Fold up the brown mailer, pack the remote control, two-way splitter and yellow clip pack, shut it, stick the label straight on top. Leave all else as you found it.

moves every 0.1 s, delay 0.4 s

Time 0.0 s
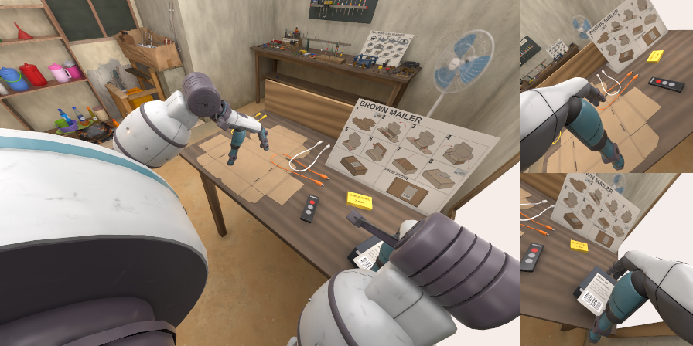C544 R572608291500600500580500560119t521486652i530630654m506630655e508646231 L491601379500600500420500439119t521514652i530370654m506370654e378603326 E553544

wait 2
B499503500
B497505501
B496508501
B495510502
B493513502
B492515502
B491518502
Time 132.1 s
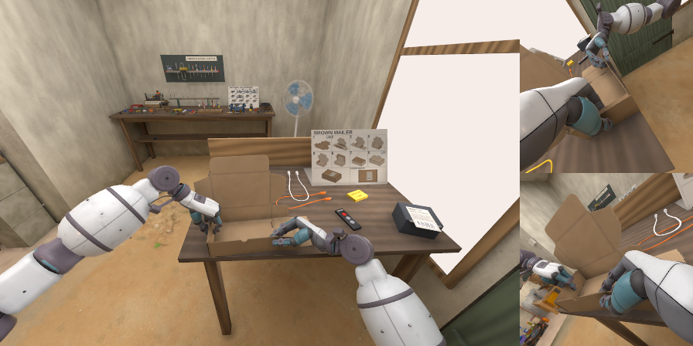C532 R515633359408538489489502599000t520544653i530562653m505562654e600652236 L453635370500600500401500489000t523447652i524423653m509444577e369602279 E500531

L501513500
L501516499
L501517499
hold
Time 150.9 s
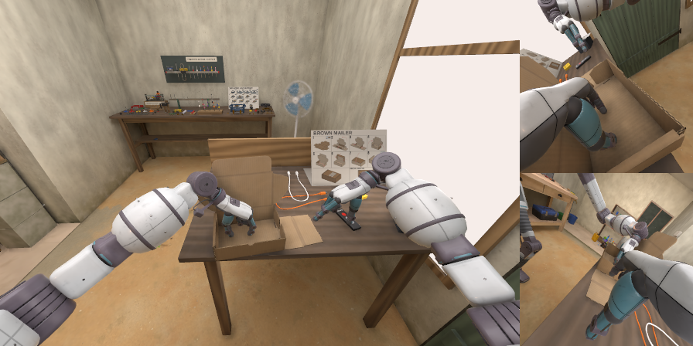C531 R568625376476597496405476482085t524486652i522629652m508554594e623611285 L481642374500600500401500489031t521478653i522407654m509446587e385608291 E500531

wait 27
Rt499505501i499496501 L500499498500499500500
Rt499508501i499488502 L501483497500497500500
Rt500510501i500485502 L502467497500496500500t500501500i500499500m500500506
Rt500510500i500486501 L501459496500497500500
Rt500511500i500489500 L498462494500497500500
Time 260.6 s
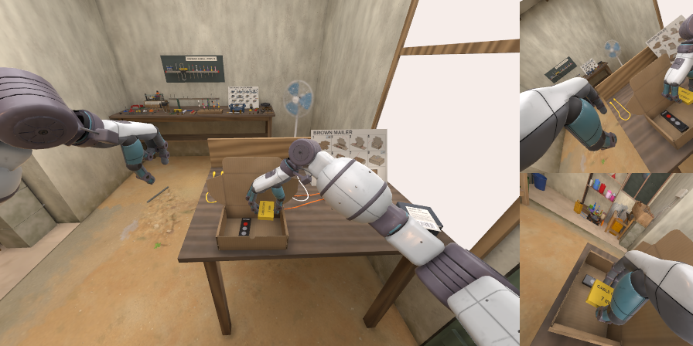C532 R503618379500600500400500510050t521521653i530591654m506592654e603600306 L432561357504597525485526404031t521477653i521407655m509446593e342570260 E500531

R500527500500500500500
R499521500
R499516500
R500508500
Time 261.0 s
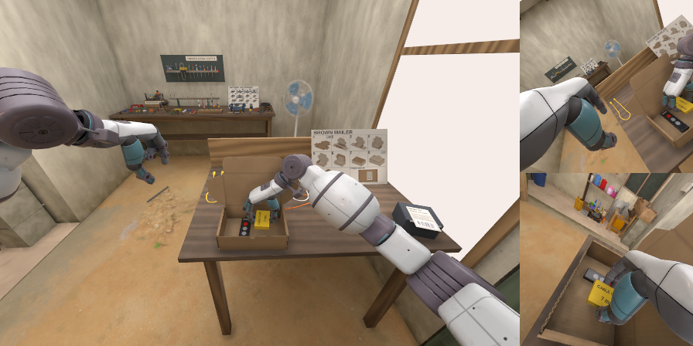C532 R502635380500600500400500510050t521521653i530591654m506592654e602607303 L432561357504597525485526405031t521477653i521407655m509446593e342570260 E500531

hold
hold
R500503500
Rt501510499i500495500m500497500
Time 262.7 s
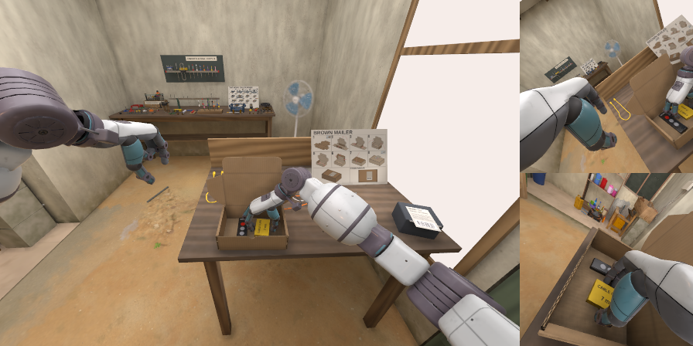C532 R502642380500600500400500510066t521513653i530598654m506601654e602610301 L432561357504597525485526405031t521477653i521407655m509446593e342570260 E500531

R499501500m500497500
R500492500m500495500
R500479500i500499500m500495500e503488506
R500463500i500498500
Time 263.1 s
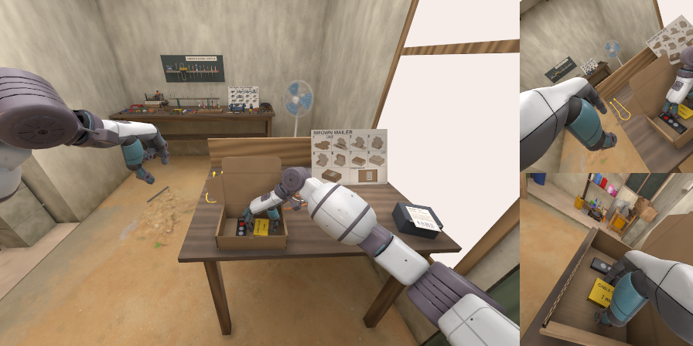C532 R502642380500600500400500510068t521515653i530601655m506605655e602610301 L432561357504597525485526405031t521477653i521407655m509446593e342570260 E500531

R501453499m500499500
R504449498500502500500
R510449497501506501500
R521457494501511502500
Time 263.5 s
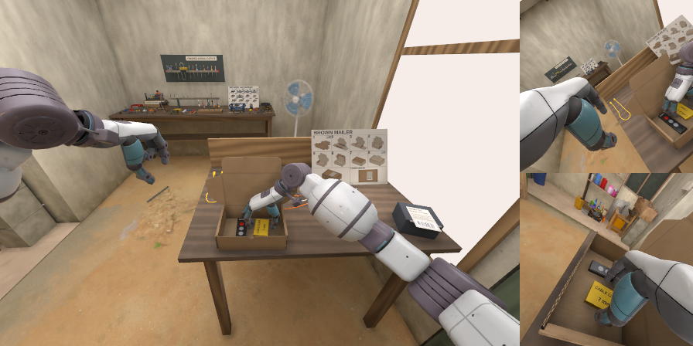C532 R502633380500600500400500510065t521515653i530602655m506600655e603606303 L432561357504597525485526405031t521477653i521407655m509446593e342570260 E500531

R529464491502516503500
R533470489502518503500
R533473488502518503500
R533474489503518503500
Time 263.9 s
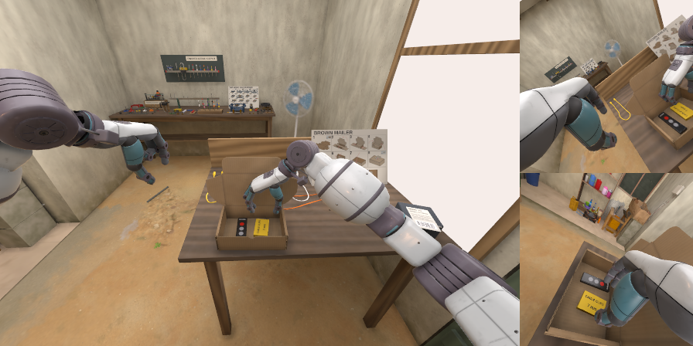C532 R508610378499600502402498522065t521515653i530601654m506600655e609599304 L432561357505597525485526404031t521477653i521407655m509446593e343570259 E500531

R532474489503518503500
R532474489502518503500
R533474489502518503500
R533474489503518502500
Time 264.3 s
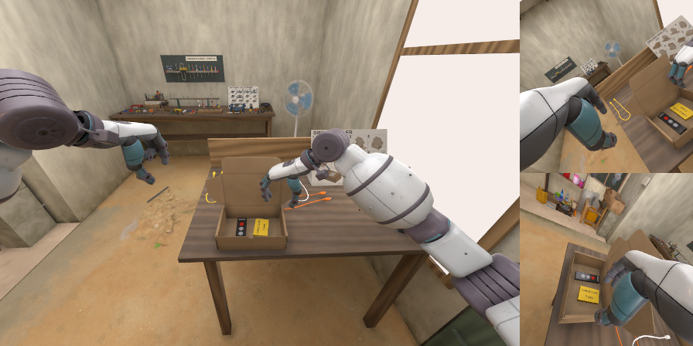C532 R521600374495600507411493545065t521515653i530601654m506600655e623597295 L432561357504597525485526405031t521477653i521407655m509446593e342570260 E500531

R532474489503518502500e527486479
R532474490503518503500
R533474490502518503500
R532474489502518502500
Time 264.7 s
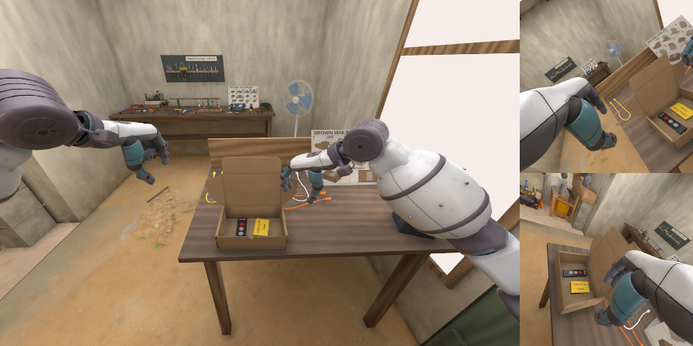C532 R537587369493599513429486569065t521515653i530601654m506600655e636593286 L432561357505597525485526405031t521477653i521407655m509446593e342570260 E500531

R532474489503518502500
R532474489503518503500
R532474489502518503500
R530475490502517502500
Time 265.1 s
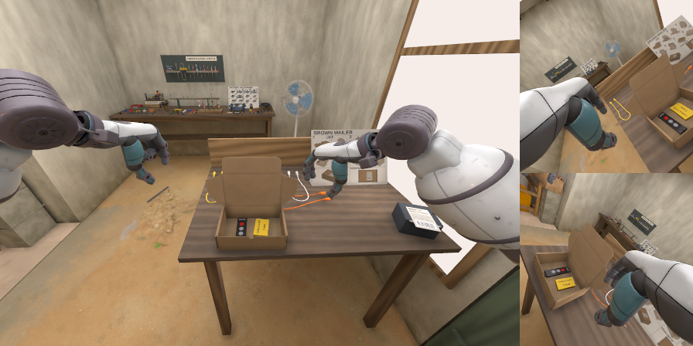C532 R551575365493598519452480585065t521515653i530601654m506600655e646587277 L432561357504597525485526405031t521477653i521407655m509446593e342570260 E500531

R526479491502515501500
R516487495501510501500
hold
hold
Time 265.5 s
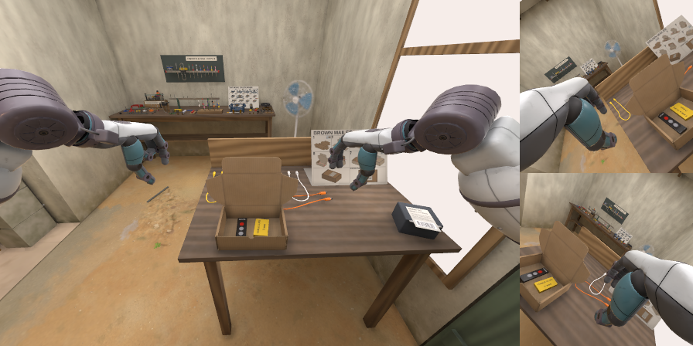C532 R564564361494597524476475594065t521515653i530601654m506600655e654581269 L432561357504597525485526405031t521477653i521407655m509446593e342570260 E500531

hold
hold
B500501499
B500504498
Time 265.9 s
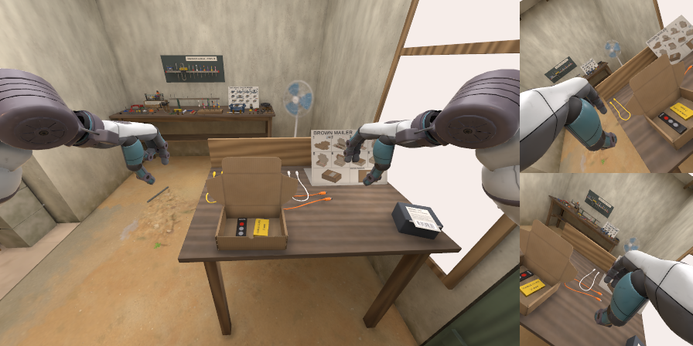C532 R567562360495597525482474595065t521515653i530601654m506600655e655579268 L432561357504597525485526405031t521477653i521407655m509446593e342570260 E500531

B500507497
B500509496
B501512494
B501515493
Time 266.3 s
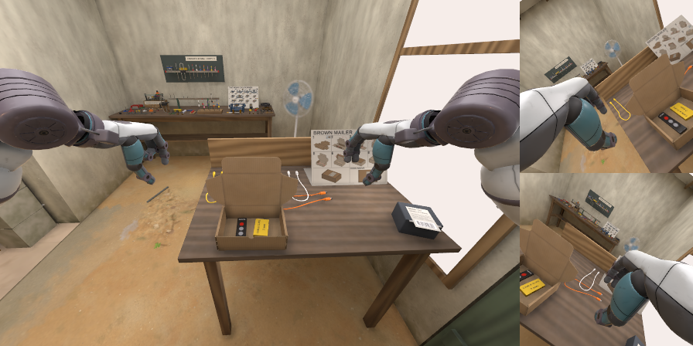C532 R567562360495597525482475595065t521515653i530601654m506600655e655579268 L432561357504597525485526405031t521477653i521407655m509446593e342570260 E500531

B500517492
B500519491
B501522489
B501524488
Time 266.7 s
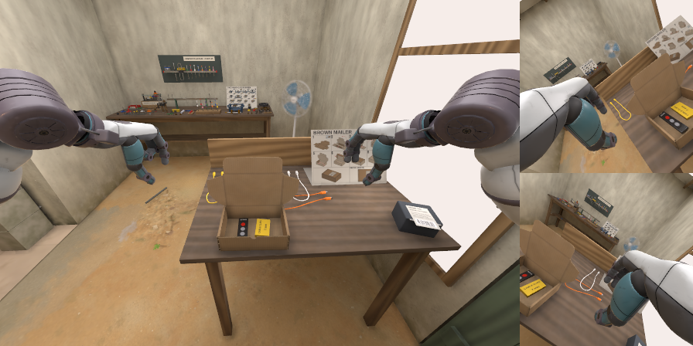C532 R567562360495597525482475595065t521515653i530601654m506600655e655579268 L432561357504597525485526405031t521477653i521407655m509446593e342570260 E500531

B501526488
B501528487
B501530485
B501532484
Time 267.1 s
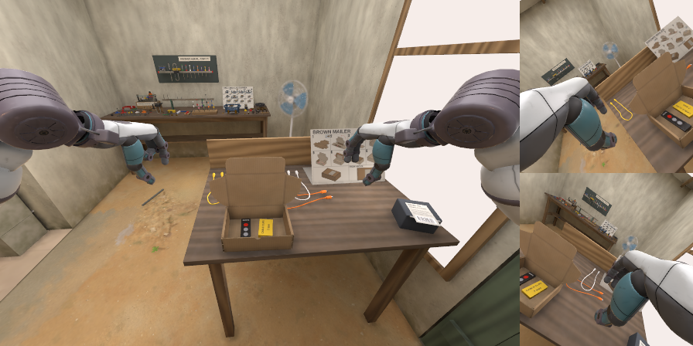C532 R567562360495597525482474595065t521515653i530601654m506600655e655579268 L432561357504597525485526405031t521477653i521407655m509446593e342570260 E500531

B502534484
B502535484
B501536483
B501537482
